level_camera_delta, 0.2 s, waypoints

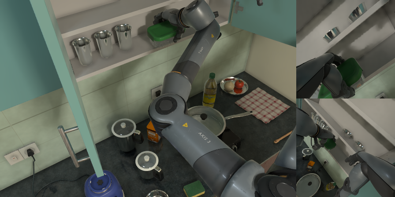R 311 364 881, 0 100 0, -74 0 67, 96, tips 17 -13 122, 29 106 124, 6 107 125, -18 107 121. L 56 484 892, -20 92 33, 49 39 -78, 74, tips 17 -7 123, 29 -101 124, 6 -94 125, -17 -97 121. Camera 1093, -4 68 73, 100 6 0

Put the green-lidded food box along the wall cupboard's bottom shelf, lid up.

R501500499 L497502504500500500485t503468496i501516502m500509500r499506500
